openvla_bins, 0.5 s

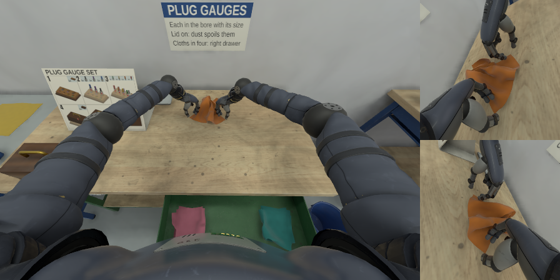R 72 -136 773, 9 65 76, -68 -52 52, 31, tips 15 24 124, 24 70 126, 6 70 125, -10 40 66, -21 39 60. L -103 -148 782, -9 65 76, -74 46 -49, 31, tips 15 -24 124, 23 -70 125, 6 -70 125, -10 -40 66, -21 -39 60. Base. Head 0 54. Camera 1493, 0 -58 -81

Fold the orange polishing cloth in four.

129 133 136 128 128 128 83 128 128 128 128 128 128 128 128 128 128 128 128 128 128 128 128 133 136 128 128 128 83 128 128 128 128 128 128 128 128 128 128 128 128 128 128 128 128 128 128 128 128
